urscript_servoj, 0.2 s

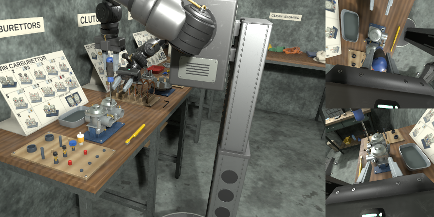R joints 61 59 -98 119 -12 8 -126, 418 -129 1007, 13 90 -42, 99 -15 0, 48. L joints 115 2 -103 114 -66 17 106, 405 0 1137, 0 -4 -100, -99 12 0, 33. Torso joints 852. Base. Camera -19 987 1428, 18 -90 -40, -97 -23 6
servoj([1.0731, 1.0221, -1.7104, 2.0854, -0.2068, 0.1382, -2.2045]) # right
rq_move(145) # right
servoj([2.0013, 0.0309, -1.7995, 1.9872, -1.1556, 0.2944, 1.8533]) # left
rq_move(179) # left
set_torso([0.852])
set_base([0.000, 0.000, 0.0000])

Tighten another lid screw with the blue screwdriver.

servoj([1.0736, 1.0226, -1.7102, 2.0866, -0.2072, 0.1374, -2.2041]) # right
servoj([2.0172, 0.0256, -1.8348, 1.9865, -1.1140, 0.3090, 1.5503]) # left
rq_move(255) # left
set_base([0.000, 0.000, -0.0003])
